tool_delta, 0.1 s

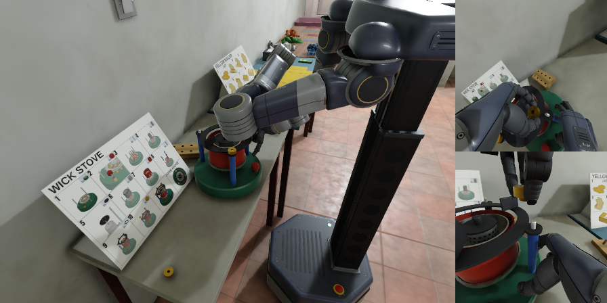R 53 605 845, -51 81 -31, -60 -8 79, 76, tips 15 2 124, 23 92 126, 6 93 125, -10 41 66, -21 39 59. L 47 448 840, -1 100 -1, 97 0 -23, 19, tips 16 -27 124, 23 -62 125, 6 -61 125, -10 -43 56, -22 -42 51. Base. Camera 700, -3 59 80, 100 4 0

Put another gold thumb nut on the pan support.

R500500500500500500501t500501500i500500500m500500500r500500499l500500500 L513503506499501499485t502486496i499508498m500505498r500500500l501501501 B500500500
